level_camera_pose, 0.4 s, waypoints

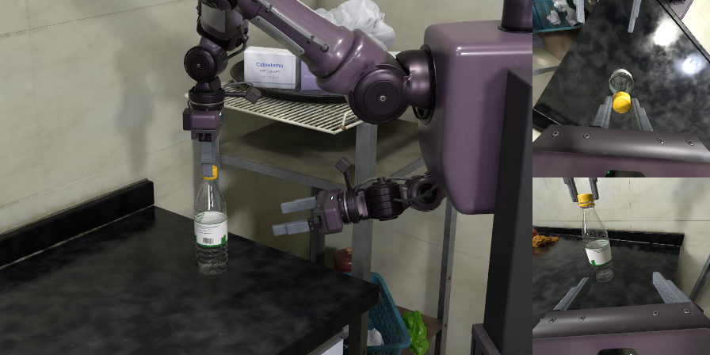R 35 721 1637, -95 26 16, 17 1 99, 104. L -111 597 1601, 0 100 0, -8 0 -100, 30. Camera 850, 0 36 93, 100 0 0
R509680659405526516517501599104 L472649650500600500492500400030

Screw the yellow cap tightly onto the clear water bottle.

L492649659500600500561499421000
